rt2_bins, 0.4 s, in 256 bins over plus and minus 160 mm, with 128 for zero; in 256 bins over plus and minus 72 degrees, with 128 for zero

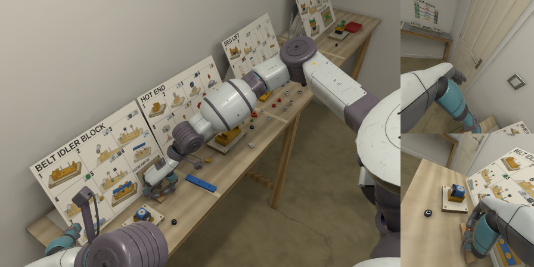R 759 -154 12, 0 0 -100, 71 71 0, 1, tips 24 41 133, 27 70 135, 9 54 86. L 698 343 424, 66 -44 -61, -42 -89 19, 119, tips 21 13 152, 30 -130 154, 6 -130 154. Base. Camera 294 543 1017, 31 -69 -65, -91 -41 0

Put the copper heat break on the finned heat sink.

0 117 134 147 128 128 147 255 128 129 128 128 126 128 128 128 128 128 128 128 128 128 128 0 128 128 128 128 128 128 128 128 128 128 128 128
